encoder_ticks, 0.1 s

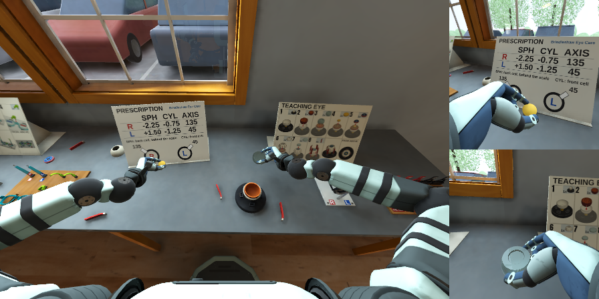R joints 88 61 73 116 19 33 -18, 555 -164 116, 29 65 -70, 92 -40 0, 36, tips 13 5 105, 12 69 105, 5 38 54, -8 35 48. L joints 93 81 74 135 30 49 -2, 491 261 149, 52 -53 -67, -71 -71 0, 13, tips 13 -22 104, 13 -58 105, 5 -37 57, -8 -35 50. Torso joints 738. Base. Head 0 49. Camera 133 0 649, 66 0 -75, 0 -100 0
3055,2744,2882,3363,2264,2418,1841,36,13,5,105,12,69,105,5,38,54,-8,35,48,3105,2969,2888,3581,2389,2605,2023,13,13,-22,104,13,-58,105,5,-37,57,-8,-35,50,738,0,0,2048,2047,2602

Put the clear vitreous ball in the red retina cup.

3081,2859,2864,3455,2258,2343,1767,21,13,14,104,13,61,105,5,38,53,-8,35,48,3105,2968,2888,3581,2390,2605,2023,0,13,-26,103,14,-54,104,5,-37,57,-8,-35,50,738,0,0,2048,2047,2602
